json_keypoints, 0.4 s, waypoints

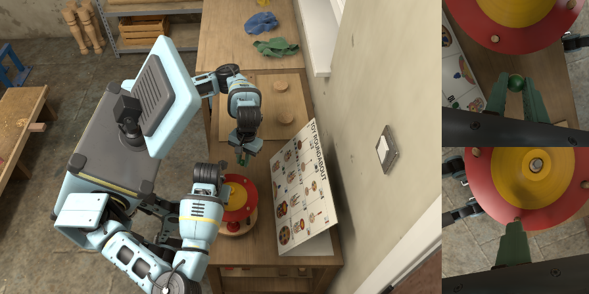R 389 -103 205, 0 10 -100, 100 -9 -1, 0. L 463 87 194, -8 -16 -98, -91 42 1, 21. Base. Camera 550 -625 1190, -14 61 -78, 99 14 -6
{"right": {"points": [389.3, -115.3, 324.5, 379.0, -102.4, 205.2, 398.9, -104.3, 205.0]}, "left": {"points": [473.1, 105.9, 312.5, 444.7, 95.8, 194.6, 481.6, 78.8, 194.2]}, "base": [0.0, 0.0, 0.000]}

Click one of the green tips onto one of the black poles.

{"right": {"points": [389.4, -115.3, 323.9, 379.0, -102.4, 204.7, 398.9, -104.2, 204.4]}, "left": {"points": [489.2, 47.7, 311.4, 469.3, 34.3, 193.3, 486.8, 24.6, 193.2]}, "base": [-0.1, 0.2, 0.000]}
